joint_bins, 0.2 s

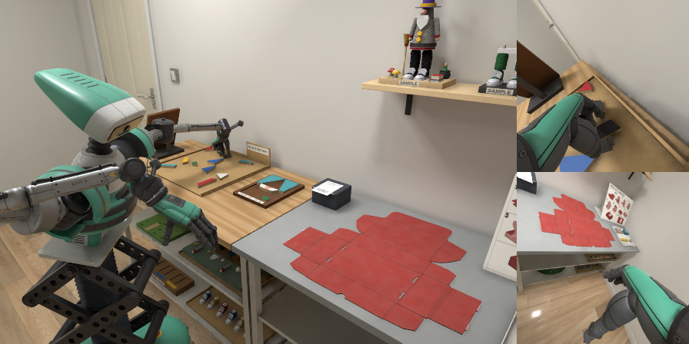R joints 47 116 -12 138 98 -61 44, 404 -290 225, 0 0 -100, 100 0 0, 96, tips 15 -12 123, 21 106 124, 4 106 125, -13 107 122, -28 104 102. L joints 59 87 -56 51 55 -73 101, 334 847 33, 14 12 -98, 58 -81 -2, 23, tips 15 -20 124, 15 -74 126, 6 -43 74, -10 -40 66, -21 -39 59. Torso joints 176. Base. Camera 624 -1036 725, -6 92 -39, 100 5 -3

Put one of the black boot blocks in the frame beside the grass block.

127 128 129 128 128 128 128 255 128 128 128 128 128 128 128 128 128 128 128 128 128 128 128 127 126 127 126 128 130 128 61 128 128 128 128 128 128 128 128 128 128 128 128 128 128 128 128 128 128 128
